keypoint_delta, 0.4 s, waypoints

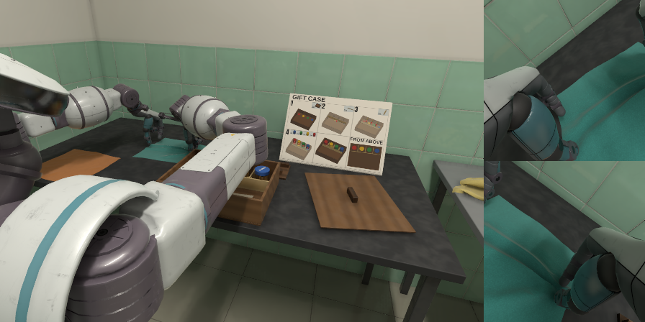R -202 533 1222, 0 100 1, 27 -1 96, 0, tips 22 43 153, 24 73 156, 8 54 93. L -398 511 1300, 1 100 1, -42 1 -91, 30, tips 21 -23 153, 22 -93 154, 9 -54 93. Base. Camera 1334, 1 43 90, 100 -3 0

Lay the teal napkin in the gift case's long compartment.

R500503500498500494501501503t500507500i502488498m500500500 L500500500502501505498501497t500500500i500500500m500500500 B500500500
